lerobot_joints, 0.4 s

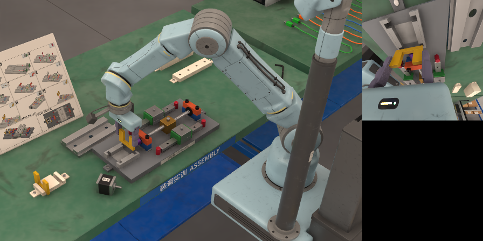R joints -47 37 -16 101 1 51 101, 482 308 88, 1 1 -100, 100 0 1, 63. Torso joints 526. Base. Camera -554 1141 1217, 53 -56 -63, -70 -71 4
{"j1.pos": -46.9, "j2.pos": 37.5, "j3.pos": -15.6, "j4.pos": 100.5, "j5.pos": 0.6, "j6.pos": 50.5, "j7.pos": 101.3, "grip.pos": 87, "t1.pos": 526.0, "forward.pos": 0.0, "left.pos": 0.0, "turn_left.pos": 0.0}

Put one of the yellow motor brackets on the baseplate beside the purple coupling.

{"j1.pos": -46.3, "j2.pos": 38.1, "j3.pos": -15.4, "j4.pos": 101.6, "j5.pos": 1.4, "j6.pos": 49.1, "j7.pos": 101.0, "grip.pos": 74, "t1.pos": 526.1, "forward.pos": 0.0, "left.pos": -0.2, "turn_left.pos": 0.0}
